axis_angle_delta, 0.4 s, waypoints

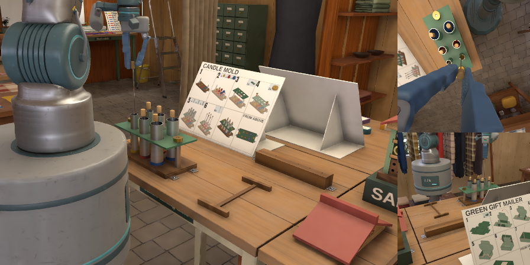R 256 439 314, -1 0 -100, -96 27 1, 14. Base. Camera 60 -791 522, 31 89 -33, 95 -32 3

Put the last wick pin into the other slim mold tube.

position: 0.0 0.3 -8.7; rotation: -0.91 0.41 0.00 1.6; gripper: 1.2
base: 0.0 0.0 0.0
